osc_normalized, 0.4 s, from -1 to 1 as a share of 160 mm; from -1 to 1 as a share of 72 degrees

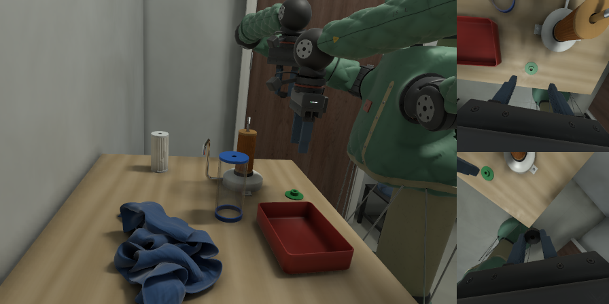R 517 159 226, 1 0 -100, 84 -55 1, 29. L 516 381 137, 0 0 -100, -1 -100 0, 64. Base. Camera 727 1070 339, -7 -94 -32, -100 4 8

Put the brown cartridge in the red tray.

[0.001, -0.002, 0.000, 0.000, 0.000, 0.000, 0.98, 0.301, -0.135, 0.395, 0.000, 0.000, 0.000, -0.16, 0.000, 0.000, 0.000]
